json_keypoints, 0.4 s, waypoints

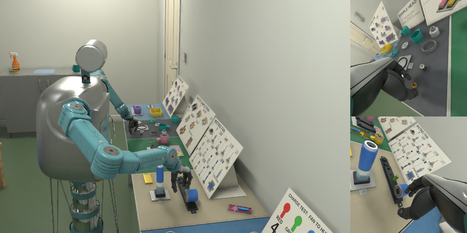R 482 -201 133, 0 0 -100, 71 70 0, 44, tips 15 17 124, 23 76 125, 6 76 125. L 171 705 22, -1 0 -100, -50 -87 1, 18, tips 15 -24 125, 15 -70 125, 6 -43 74. Base. Camera 440 -1494 920, 1 94 -34, 100 0 2
{"right": {"points": [482.2, -200.3, 253.1, 459.0, -223.2, 133.2, 504.9, -178.1, 132.9], "thumb": [15.1, 16.9, 124.2], "index": [23.5, 76.2, 125.3], "middle": [6.3, 76.3, 125.3]}, "left": {"points": [171.3, 705.7, 142.4, 161.0, 688.7, 22.5, 180.1, 721.7, 22.3], "thumb": [15.2, -23.6, 124.6], "index": [15.4, -69.9, 125.0], "middle": [6.5, -43.5, 74.4]}, "base": [0.0, 0.0, 0.000]}

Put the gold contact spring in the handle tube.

{"right": {"points": [482.3, -200.7, 253.0, 459.0, -223.7, 133.2, 505.0, -178.4, 132.9], "thumb": [15.2, 16.4, 124.2], "index": [23.7, 76.7, 125.3], "middle": [6.3, 75.5, 125.2]}, "left": {"points": [171.1, 706.0, 134.6, 161.0, 689.4, 14.8, 179.8, 721.9, 14.5], "thumb": [15.4, -23.7, 124.6], "index": [15.3, -70.0, 125.0], "middle": [6.5, -43.5, 74.5]}}
